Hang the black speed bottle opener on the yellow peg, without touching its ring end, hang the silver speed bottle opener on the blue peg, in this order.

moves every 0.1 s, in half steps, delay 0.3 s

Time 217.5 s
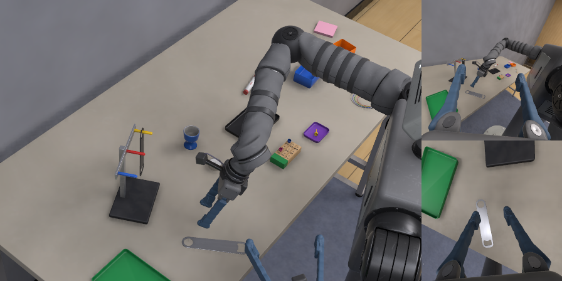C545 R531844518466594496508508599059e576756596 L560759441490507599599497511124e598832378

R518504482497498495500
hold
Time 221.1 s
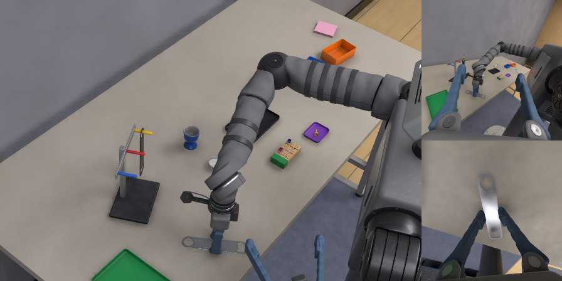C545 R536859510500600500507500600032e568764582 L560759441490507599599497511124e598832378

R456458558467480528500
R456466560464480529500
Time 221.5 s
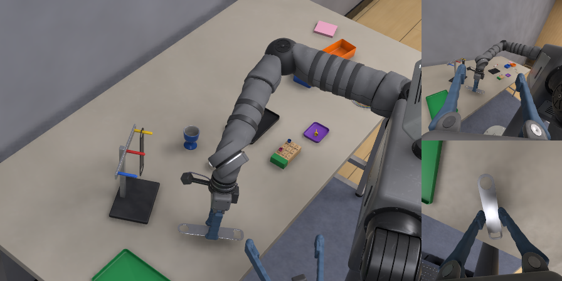C545 R531850517489599487499513599032e576761596 L560759441490507599599497511124e598832378

R458474552460482532500
R460474551460484532500
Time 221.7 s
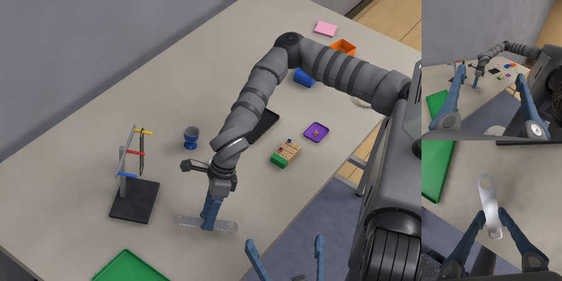C545 R527848521483595476492523597032e583764605 L560759441490507599599497511124e598832378

R461474547461486533500
R463476548461488533500
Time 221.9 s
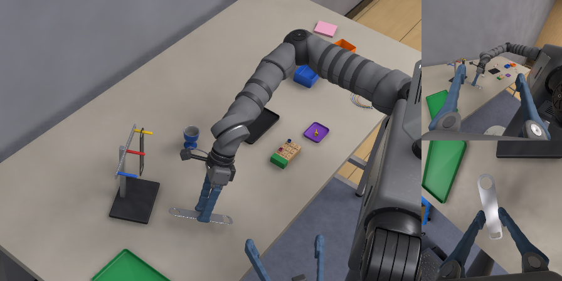C545 R524846525477591464484533593032e590767612 L560759441490507599599497511124e598832378

R464476544459490534500
R466476544459492534500
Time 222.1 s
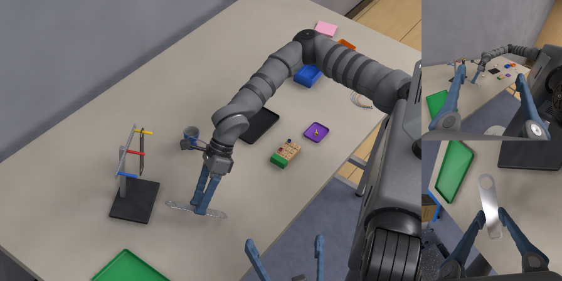C545 R521844529471584454477541588032e598771617 L560759441490507599599497511124e598832378

R467476542461494534500
R467476541460498536500
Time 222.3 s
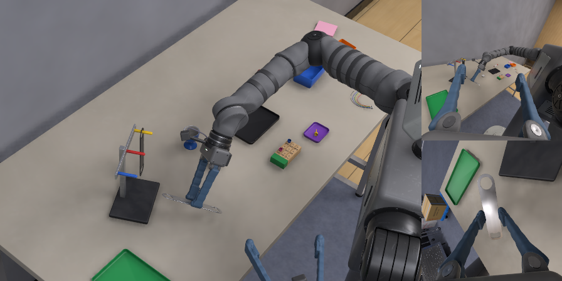C545 R518842532466576444471548583032e604775620 L560759441490507599599497511124e598832378

R469478537462502539500
R471478535464506539500
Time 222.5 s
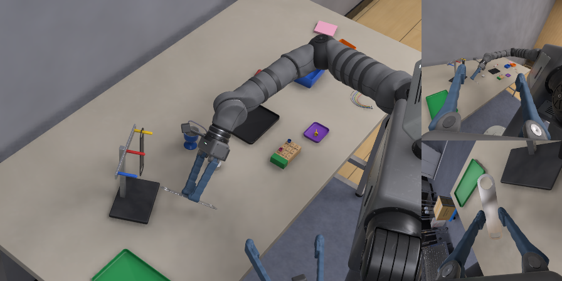C545 R516840536461566435464554576032e610780622 L560759441490507599599497511124e598832378

R474480532466512540500
R476482526471518542500
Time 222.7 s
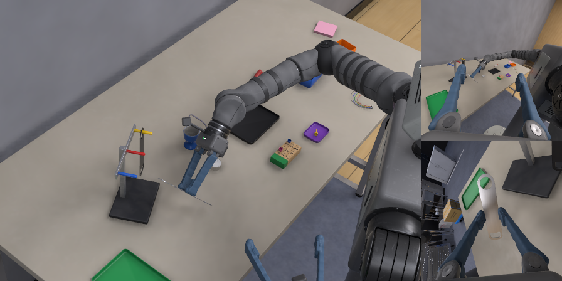C545 R513838538456554429459558570032e615787623 L560759441490507599599497511124e598832378

R477484521476522541500
R480486513482528541500
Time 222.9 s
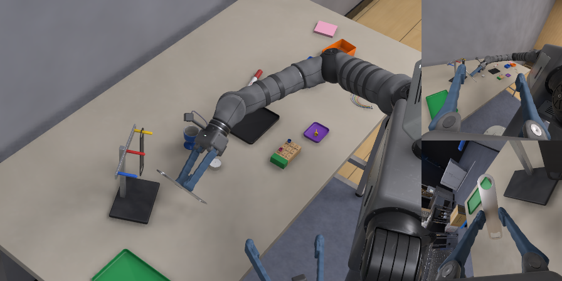C545 R511836541449542425454560565032e620794622 L560759441490507599599497511124e598832378

R479488507489534538500
R482492499496538536500
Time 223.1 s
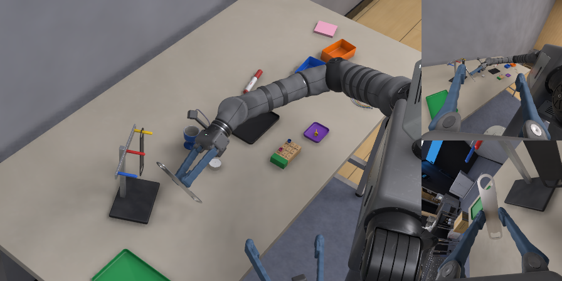C545 R509835543441531425451559563032e625801620 L560759441490507599599497511124e598832378

R481492493501542532500
R482492484508544529500
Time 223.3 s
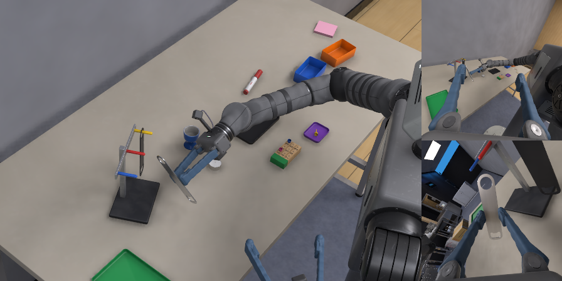C545 R507834543432521429450557565032e629807618 L560759441490507599599497511124e598832378

R481492480511544528500
R481492474516544525500e469498493
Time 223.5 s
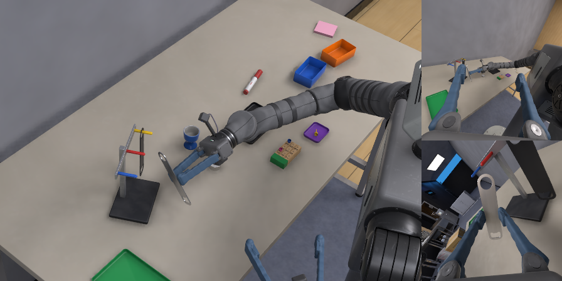C545 R506834543423514437452552571032e632812615 L560759441490507599599497511124e598832378

R479492473519544522500e454502485
R477494471524544519500
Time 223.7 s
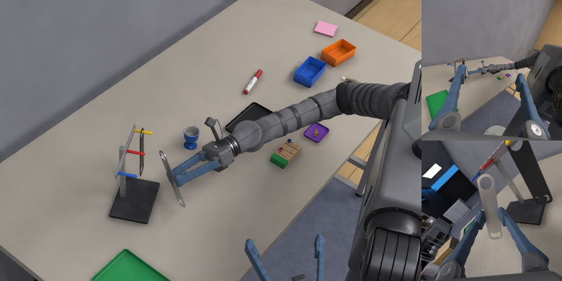C545 R504833541415510447457547578032e632813614 L560759441490507599599497511124e598832378

R476498468527544516500
R473498463528542512500
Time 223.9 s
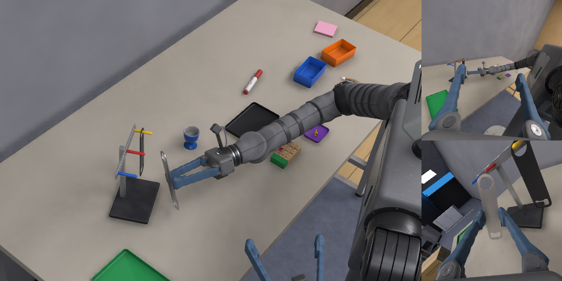C545 R502832539409506458464541584032e629813613 L560759441490507599599497511124e598832378

R468496460531542509500
R462494458531542507500
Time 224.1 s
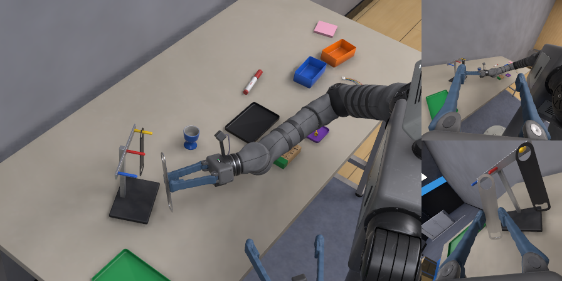C545 R501832537405504470472533590032e625815610 L560759441490507599599497511124e598832378

R459492455532542505500
R457492454530542503500
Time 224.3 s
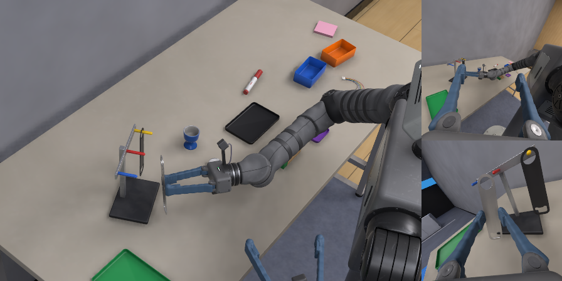C545 R498832534402503481482525595032e621819605 L560759441490507599599497511124e598832378

R458490457529538502500
R465492463525532501500
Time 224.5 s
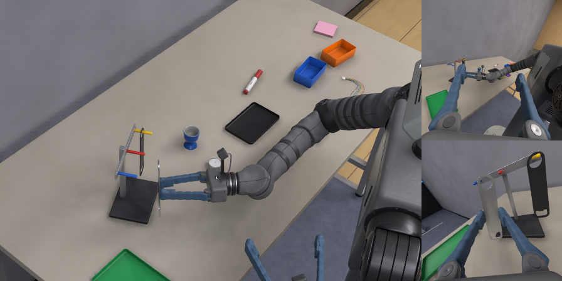C545 R495831530400502492492516598032e615823597 L560759441490507599599497511124e598832378

R475494472520524502500
R485496481512516501500
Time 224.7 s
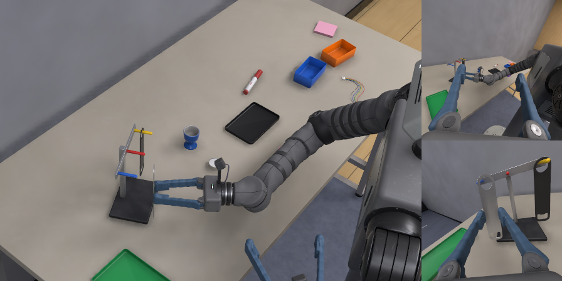C545 R491831527400502503503508600032e611827588 L560759441490507599599497511124e598832378

hold
hold
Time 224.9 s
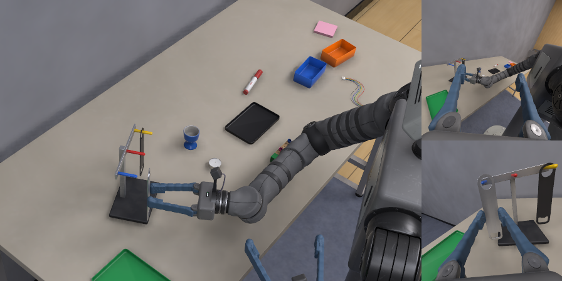C545 R489830524401501511511502599032e607829581 L560759441490507599599497511124e598832378

hold
hold
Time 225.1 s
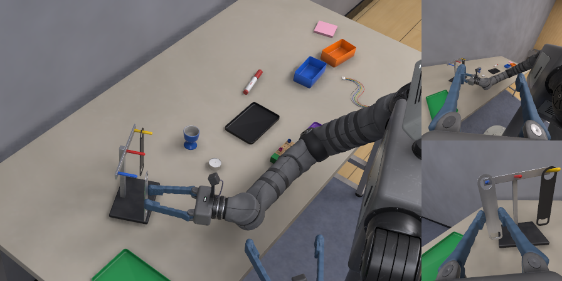C545 R488830523401500514514500599032e606830578 L560759441490507599599497511124e598832378

R484500504499498498500
R469500508499496498500
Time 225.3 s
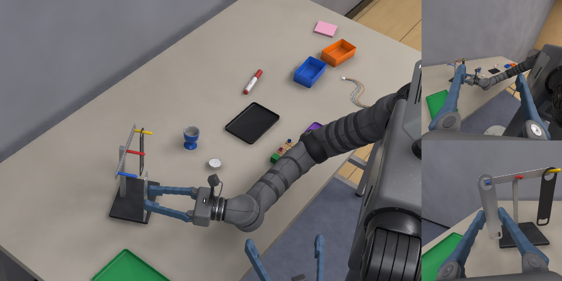C545 R488830523401500514514500599032e606830578 L560759441490507599599497511124e598832378

R455498510499496498500
R451500511
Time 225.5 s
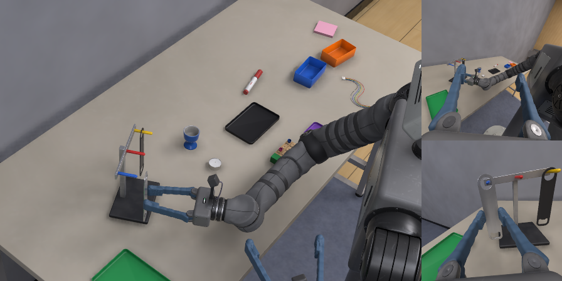C545 R488830523401500514514500599032e606830578 L560759441490507599599497511124e598832378

R449500510
R451502511
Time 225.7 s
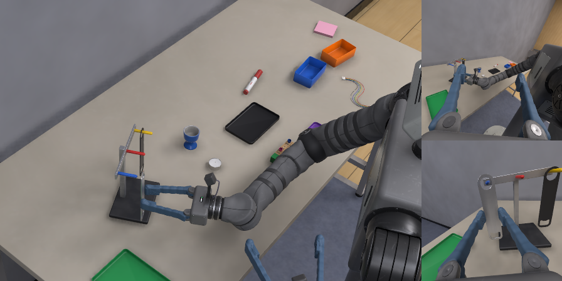C545 R484830524401501513513500599032e604828578 L560759441490507599599497511124e598832378

R460506507
R474510505
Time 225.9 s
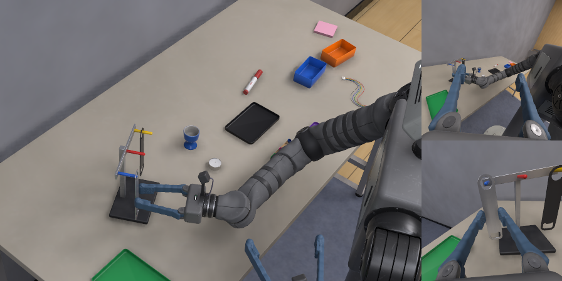C545 R480830524401501513513500599032e601827578 L560759441490507599599497511124e598832378

R487512502
hold
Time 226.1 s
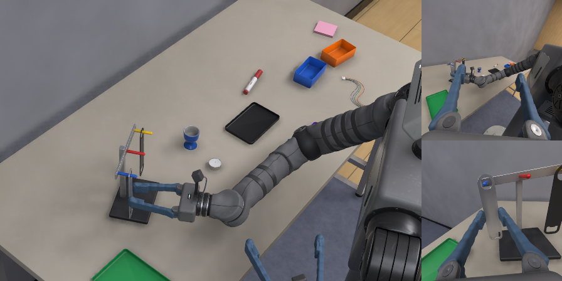C545 R477830525401501513513500599032e599826577 L560759441490507599599497511124e598832378

hold
hold
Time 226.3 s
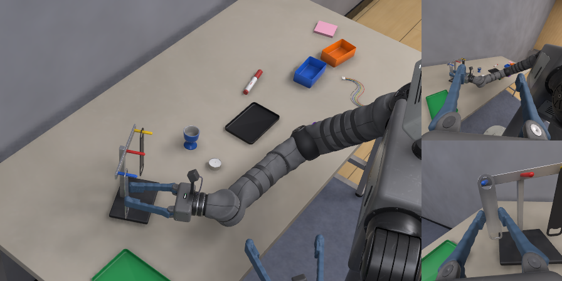C545 R475831525401501513513500599032e599825576 L560759441490507599599497511124e598832378

hold
R500500500500500500530
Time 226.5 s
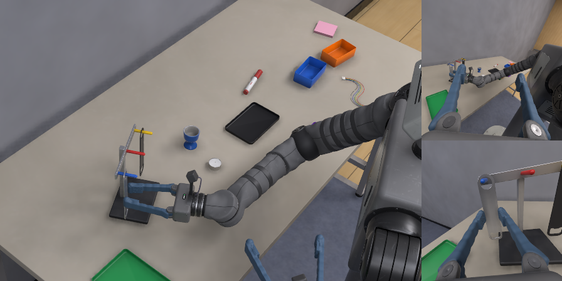C545 R475832525401501513513500599032e599825576 L560759441490507599599497511124e598832378

hold
hold
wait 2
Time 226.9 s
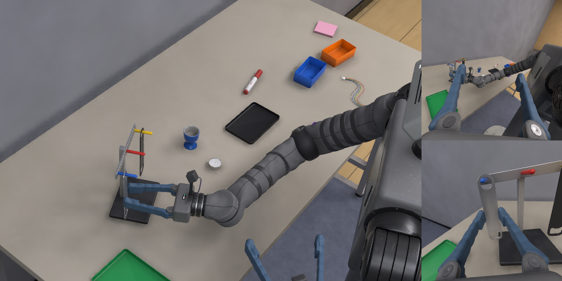C545 R475832525401501513513500599032e599825576 L560759441490507599599497511124e598832378

hold
R513500498e504498509
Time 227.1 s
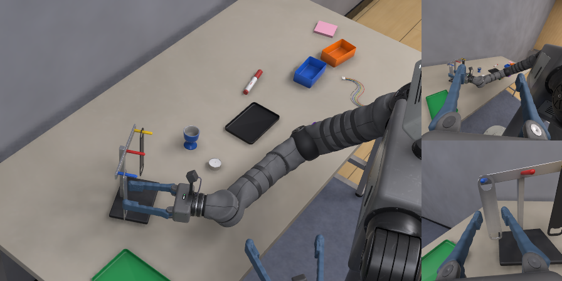C545 R475831525401501513513500599062e599825576 L560759441490507599599497511124e598832378

R535500495e518506516
R565494492499500496500
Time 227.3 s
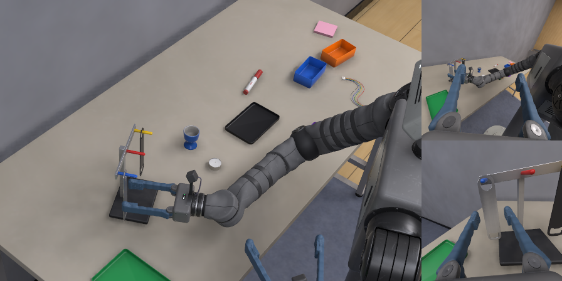C545 R475831525401501513513500599062e599825576 L560759441490507599599497511124e598832378

R591484489499500487500
R604470486497500480500
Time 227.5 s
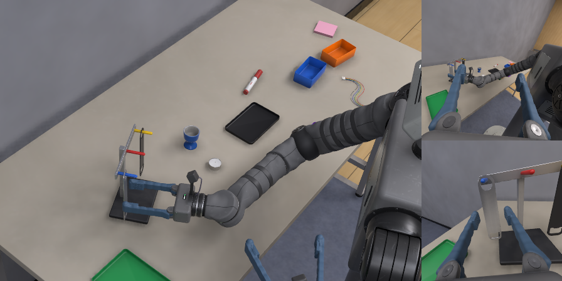C545 R477831525401501512512500599062e599825577 L560759441490507599599497511124e598832378

R606458487497500474500
R595456488496500472500
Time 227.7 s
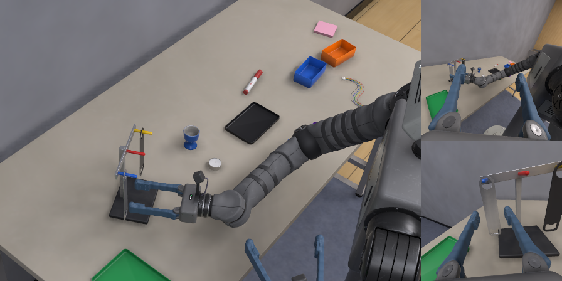C545 R483831524401504512512500599062e603827579 L560759441490507599599497511124e598832378

R577462491497500474500
R554472493499500481500
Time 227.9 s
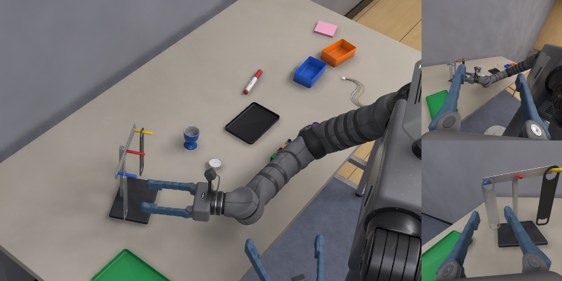C545 R492828523401510512512500599062e607829581 L560759441490507599599497511124e598832378

R530484496
hold
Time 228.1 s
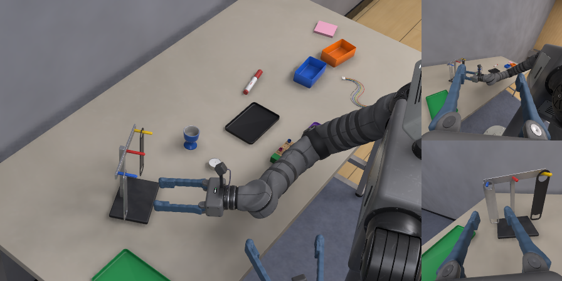C545 R499824522402518512512500599062e609830582 L560759441490507599599497511124e598832378

R504496499
hold
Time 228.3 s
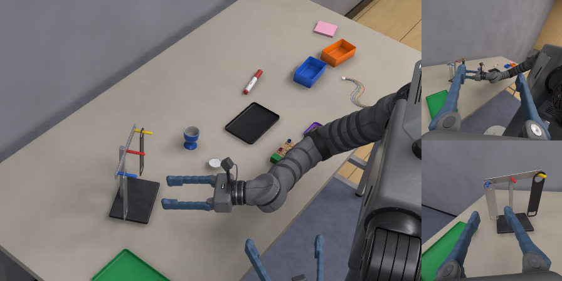C545 R502823522403522512512500599062e610831581 L560759441490507599599497511124e598832378

hold
hold
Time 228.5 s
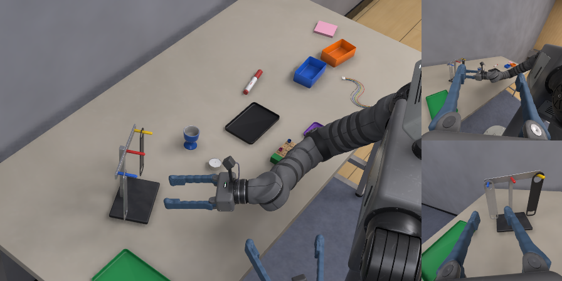C545 R502822522403522512512500599062e610831581 L560759441490507599599497511124e598832378

hold
hold
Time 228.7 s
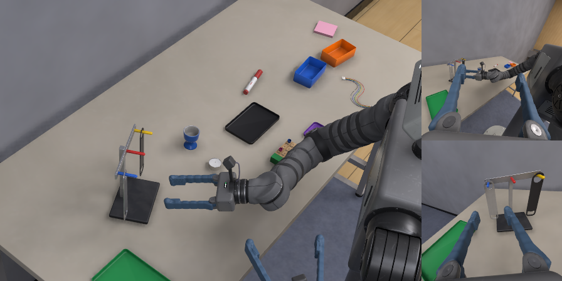C545 R502822522403522512512500599062e610831581 L560759441490507599599497511124e598832378

hold
hold
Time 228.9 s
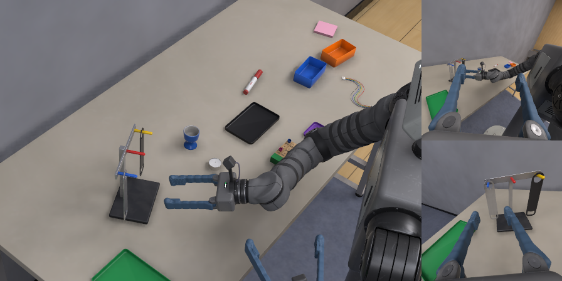C545 R502822522403522512512500599062e610831581 L560759441490507599599497511124e598832378

hold
hold
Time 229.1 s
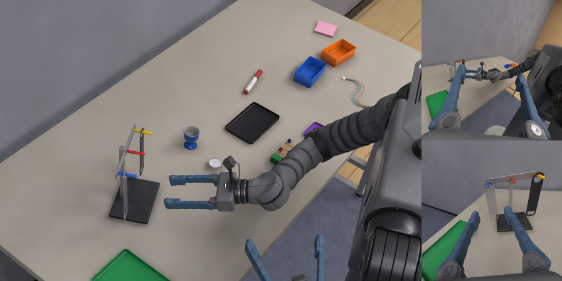C545 R502822522403522512512500599062e610831581 L560759441490507599599497511124e598832378

hold
hold
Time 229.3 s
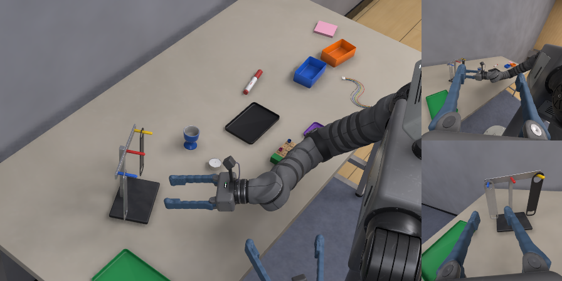C545 R502822522403522512512500599062e610831581 L560759441490507599599497511124e598832378

done
